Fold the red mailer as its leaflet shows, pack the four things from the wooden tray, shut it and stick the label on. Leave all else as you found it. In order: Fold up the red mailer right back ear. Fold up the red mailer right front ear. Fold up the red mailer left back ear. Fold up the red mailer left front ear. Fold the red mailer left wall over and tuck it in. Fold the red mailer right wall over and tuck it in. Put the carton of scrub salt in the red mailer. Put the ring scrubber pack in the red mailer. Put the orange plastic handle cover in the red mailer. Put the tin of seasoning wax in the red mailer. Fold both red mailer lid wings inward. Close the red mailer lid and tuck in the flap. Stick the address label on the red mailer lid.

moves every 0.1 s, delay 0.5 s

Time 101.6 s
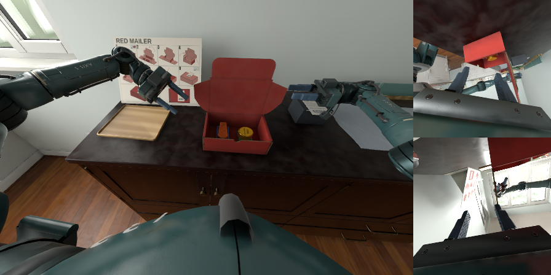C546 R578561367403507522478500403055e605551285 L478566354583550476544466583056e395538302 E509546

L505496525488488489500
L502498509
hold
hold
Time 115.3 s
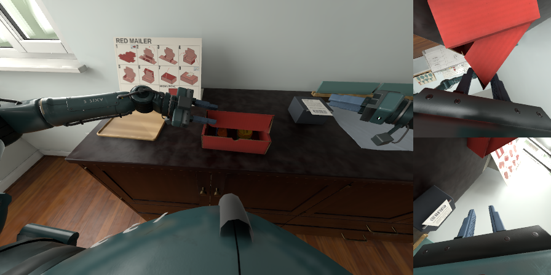C546 R604560348439520577443421476030e635544231 L508569339596527508510443581039e390545298 E509546

hold
R500500501499500501500
R499501501500500500500
hold
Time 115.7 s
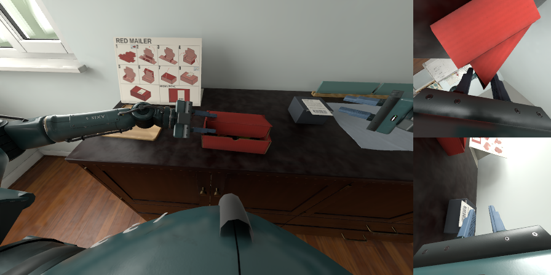C546 R617564350440520577489402516030e634545234 L507574337596524512509430571039e389550295 E509546

R500502501500500500496 L500501500499500500506
R499512503502500500500 L500500499494500501500
R499522505505501499500 L500500497489500502508
R499528506506501499500 L500500496486500502500
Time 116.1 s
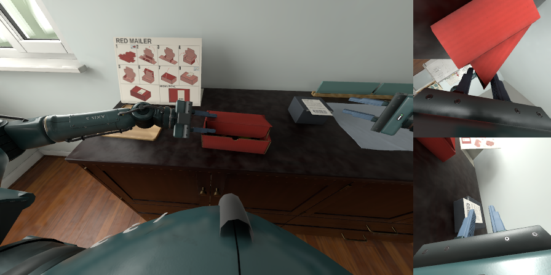C546 R620565351440520577503404527030e634546236 L507574337596524512509430571039e389550295 E509546

R498527507506500500500 L500500496485500502504
R495524510504500500500 L499501495484501502500
R492519514503500500500 L499502495484501502503
R488511518 L499504494485500502500
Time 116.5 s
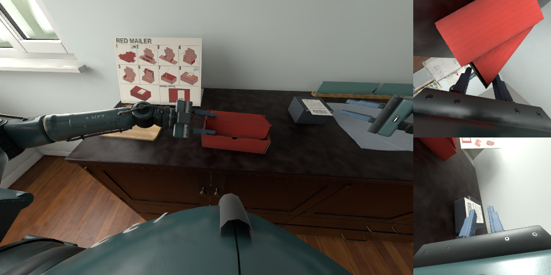C546 R620570352440518578503403524026e633548237 L507574337596526510510436576052e389549296 E509546

R486505520501500500474e494504518 L499506495486500502500
R490501514 L499510495486500502500
R496500506 L500515496487500502500
L500518497490500502500e503502503
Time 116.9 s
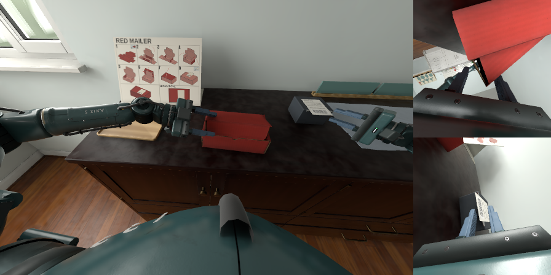C546 R618579356440513579503402518026e631554242 L507574335595530503511454588060e390546297 E509546

L499514500494500502476e504498504
L497495507499500508500e504477506
Re500500500 L495475515504501514500e506459508
R500498499 L500471517512509518500
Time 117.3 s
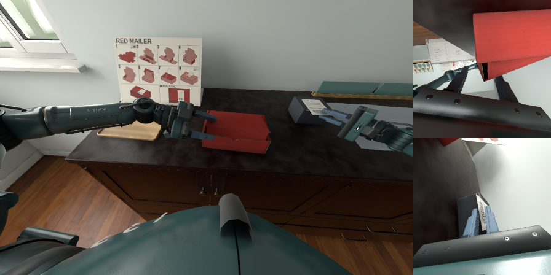C546 R614581361440512579503401517006e630556247 L507578333595532498512473595060e391545298 E509546

R500493498 L507482515517517519500
R500488497 L513491513520523518500
R499487495500500500500 L514494512522526518500
R500486495 L515495513523528518500
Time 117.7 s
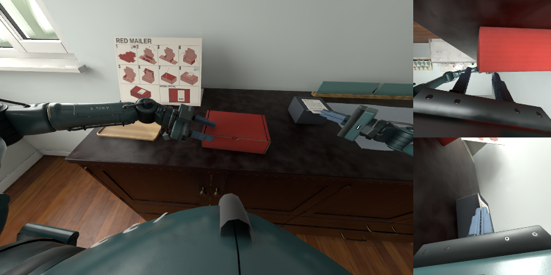C546 R614580362440512579502401516000e630556247 L506576335591542496515477596038e393538300 E509546

R499486495 L515494515523528518500e547476517
R495478491504500500500 L514495515522527517500e547476513
R489472487507500499500 L513494515523527517500
R475479485506500499500 L513494516523527518500
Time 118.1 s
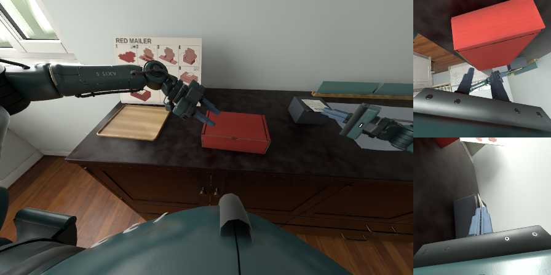C546 R614576361440512579502401517000e631554245 L510571341574566486549461578036e406526309 E509546

R462492487 L514493517523527518500
R455500488 L514494518522527518500
R454500488500501500500 L513493517521525516500
R455500488 L509495511514516511500
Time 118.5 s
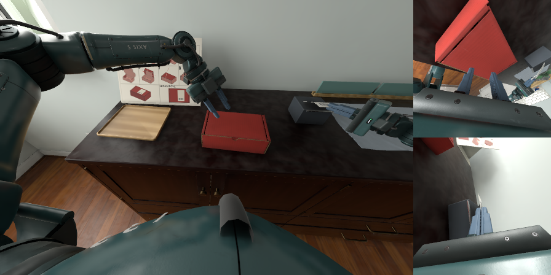C546 R612568357441509580502401512000e633551240 L515568348548586487583459537036e425516315 E509546

R454500488501500500500
R454500488
R454501488500500500500
R455501488 L500500500
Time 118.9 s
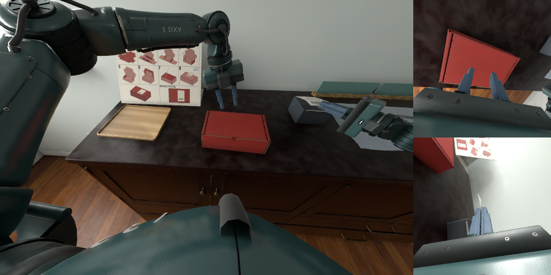C546 R595566352441507581502401510000e634549233 L521565355522597502597478491036e444510315 E509546

R454501488
R454501488501500500500
R455500489501501500500
R455501488
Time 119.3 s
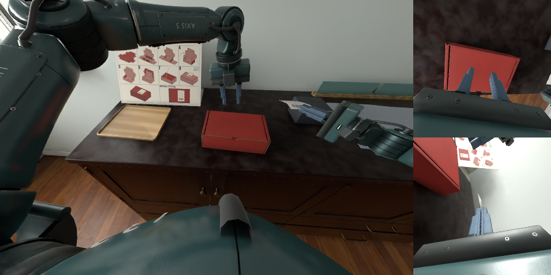C546 R576566347442507581501400509000e634551232 L522565356518598506597483485036e447509315 E509546

R455500488
R455500488
R456501489
R463509494501501500500e481531518
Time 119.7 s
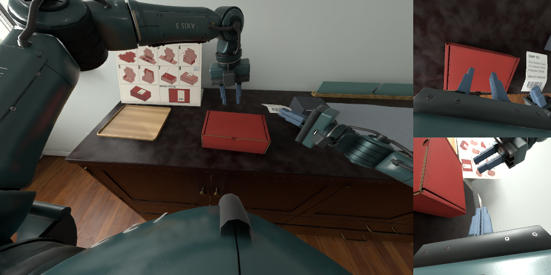C546 R557566342442506581502400509000e632558236 L522565356518598506597483485036e447509315 E509546

R473515499e481531512
R486512501e488519505
Re496506502
R500501500
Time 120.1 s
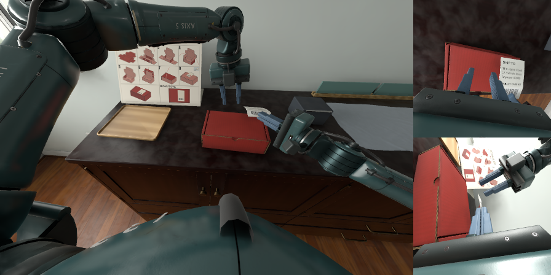C546 R538566337443506582501400509000e627567244 L522565356519598506597483485036e447509315 E509546

hold
L501500500e501496501
R499504500499501500500 L507504501501500503500
R498509499499502500500 L514508502501500506500
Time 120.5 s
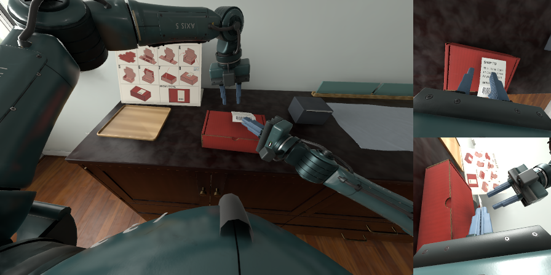C546 R531571337443506582502400508000e622575247 L522565356519598506597483485036e447509315 E509546

R498512499498502501500 L518510503501500508500
R499511499498502501500 L517509504501500508500
R498511498496502501500 L514510503501500508500
R499513497494501501500 L512512503501500506500
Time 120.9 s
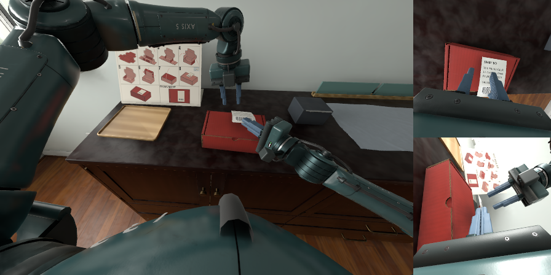C546 R531572337444506582501400508000e621576246 L523567356517598507598484485036e449510315 E509546

R499513497491500501500 L509515502501500504500
R500512497490500501500 L505517502
R499507498493500501500 L502520501500500501500
L501520500
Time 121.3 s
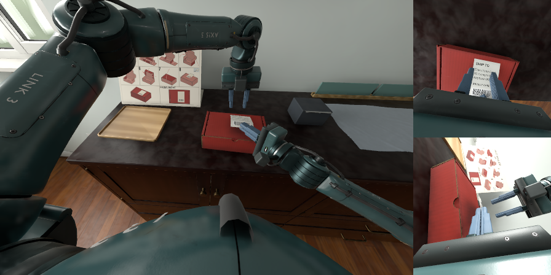C546 R530577337446508584503401512000e619580245 L529571357506600508599495485036e462512314 E509546

R500501499 L501518500
L500515500
L500509500
L499504499
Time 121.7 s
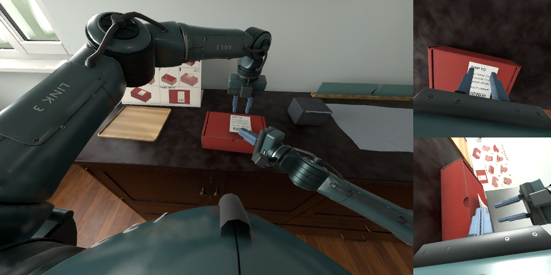C546 R530582335446517583505403523000e620578246 L532578358502600508599499485036e468517314 E509546

L499499498
L499494495
L498495488
R500500499500500500510 L497500482
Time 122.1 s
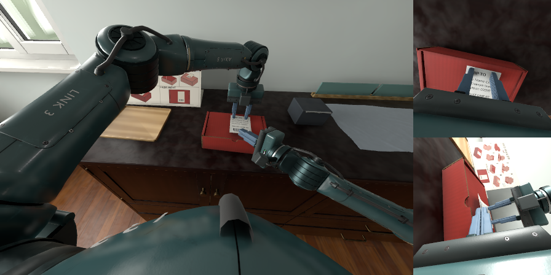C546 R530582335446517583505403524000e620578246 L532583358502600508599499485036e468519314 E509546

R500499500502500499509 L498506487
R500498500503500499500 L499508495
L500506500
R500501499 L500504500
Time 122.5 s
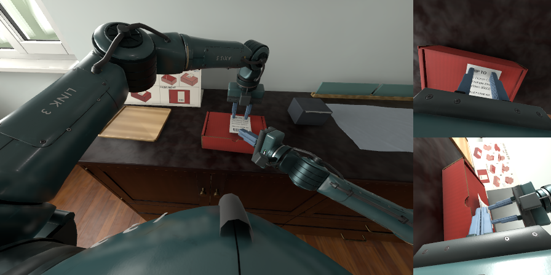C546 R530582335446517582505403524000e620577246 L532581356502600508599500485036e466517314 E509546

R504500493 L500504500
R508499487
R511499484500500500500
R512497485500499500522 L500503500
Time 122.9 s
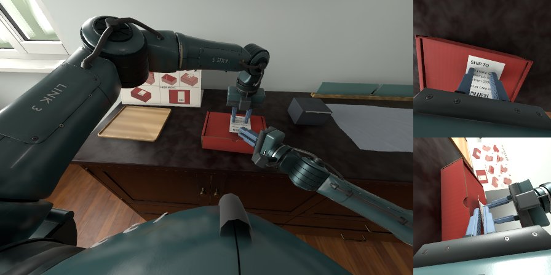C546 R530581335446515583504402521008e620578246 L531583352502600508599499485036e464517315 E509546

R516486491499498501500 L500498498
R520475498498496501500 L499493495
R524472503498496501500 L498495489
R528476505499496500500 L497500484e493490499
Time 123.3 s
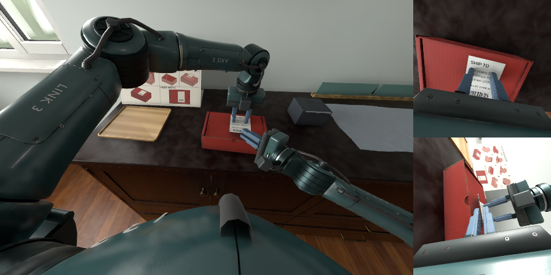C546 R532580331446515583504402520008e623576242 L531583352502600508599500485036e464517315 E509546

R532482507 L499507487
R534485508501498500500 L500508495
R532489507 L500506500
R529491507501499501500
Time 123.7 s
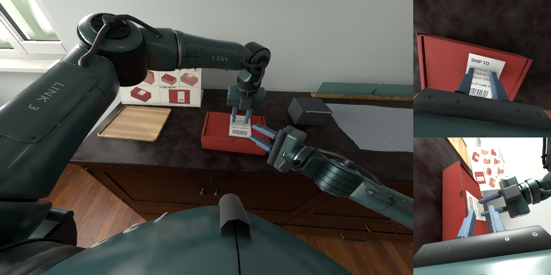C546 R539573329443516581504403522030e628568238 L531582351502600508599499485036e463516314 E509546

R526492507501499501500 L500503500
R524492507501499500500 L500500499
R522492506 L499497498
R521493504501499500500 L499493497
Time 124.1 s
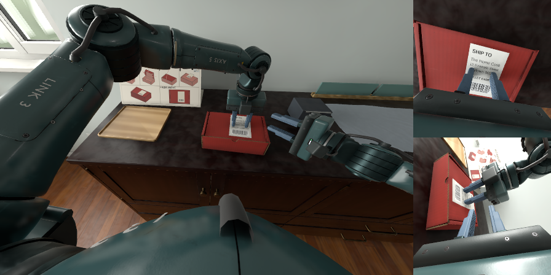C546 R553566332440516578503403522030e634549231 L531583347502600508599499485036e461514315 E509546

R515496503 L499494493
L498500485
L498507486
L499509493
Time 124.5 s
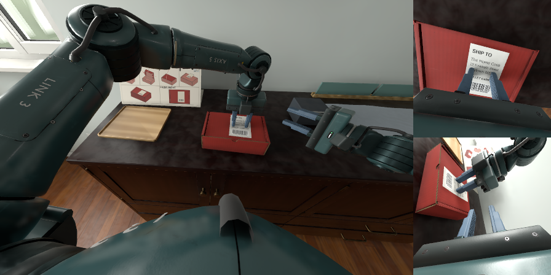C546 R564562334439514578504402521030e635540228 L530583346502600508599500485036e461513314 E509546

L499507499
R500500500 L500504500
L500500498
L499495496
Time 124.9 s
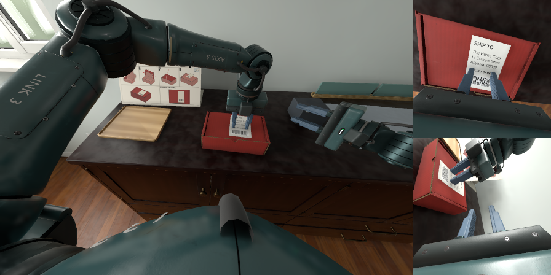C546 R568561335438514578504402520030e635538227 L530582342502600508599499485036e460512314 E509546

L498494490500500500500
L497498484
L498505485
L499509493
L500508499
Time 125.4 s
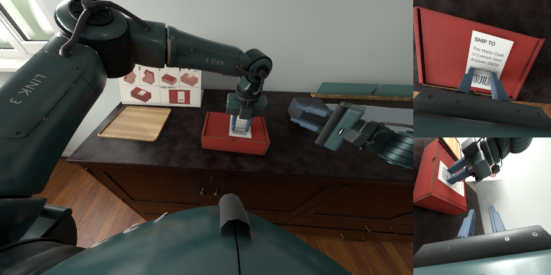C546 R567561335438514578504402520030e635538227 L530583341502600508599499485036e459511314 E509546

L500504500
L500496500
L500484500500500500514
L496469503500500499500
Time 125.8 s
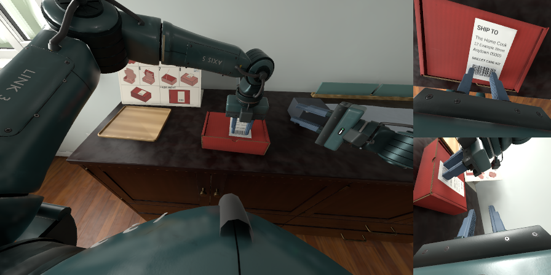C546 R567561335438514578504402520030e635538227 L529583336502600509599499485036e457510314 E509546

L489461506500501497500e484481495
L476465509500501494500
L462475509500501491500
L453481509501501490500
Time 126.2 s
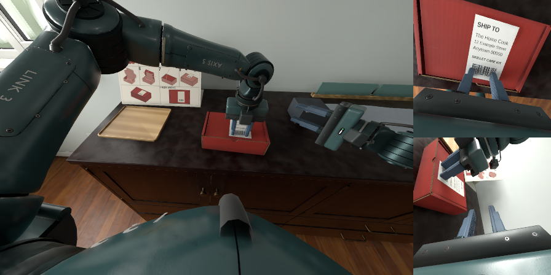C546 R567561335438514578504402520030e635538227 L529583336502600508599500485036e457510314 E509546

L451483509501501489500
L452482509500501489500
L452482509500501489500e441507483
L465488506500501493500
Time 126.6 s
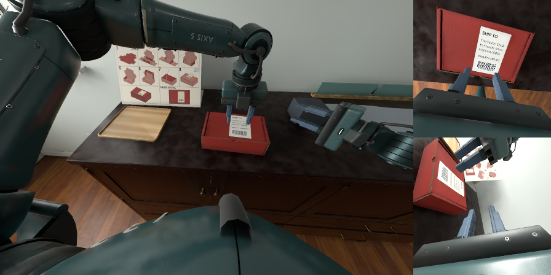C546 R567561335438514578504402520030e635538227 L522569338508599509599494484050e443503312 E509546

L484495502
hold
hold
L501500500500500500500
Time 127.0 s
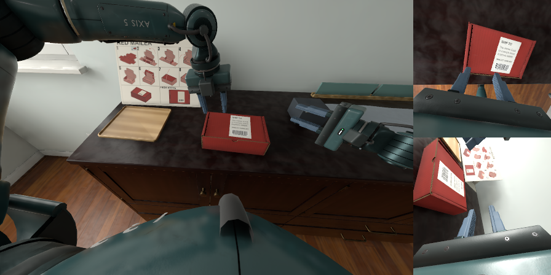C546 R568561335438514578504402520030e635538227 L502561342524597509596478482050e417505307 E509546

L500500500
hold
R499500500
hold
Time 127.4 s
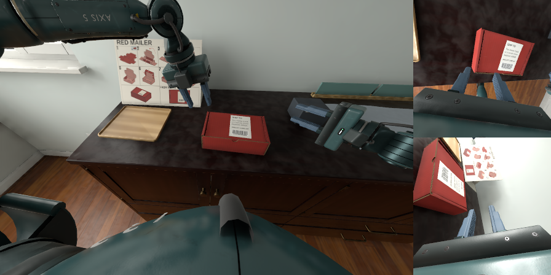C546 R567561335438514578504402520030e635538227 L495559343528596509595474482050e412506306 E509546

hold
hold
hold
hold
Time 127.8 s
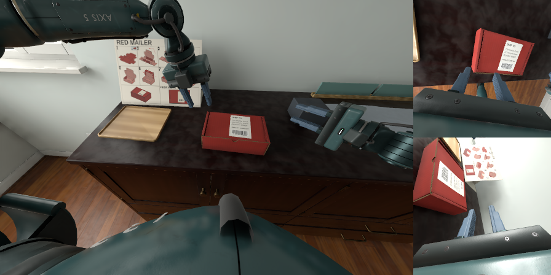C546 R567561335438514578504402520030e635538227 L495559343528596509595474482050e412506306 E509546

hold
hold
hold
hold
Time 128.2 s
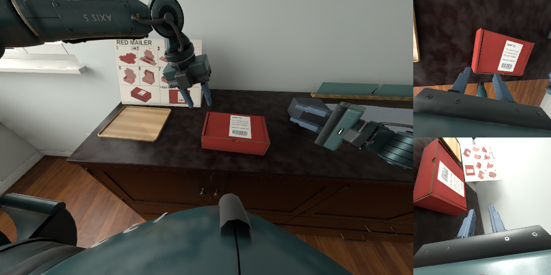C546 R567561335438514578504402520030e635538227 L495559343528596509595474482050e412506306 E509546

hold
hold
hold
hold
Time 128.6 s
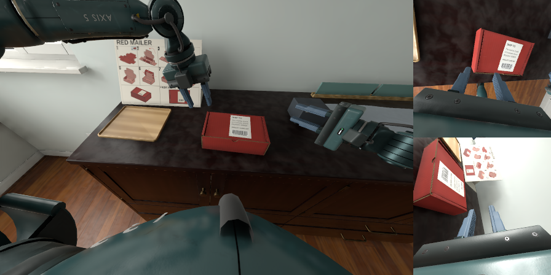C546 R567561335438514578504402520030e635538227 L495559343528596509595474482050e412506306 E509546

done
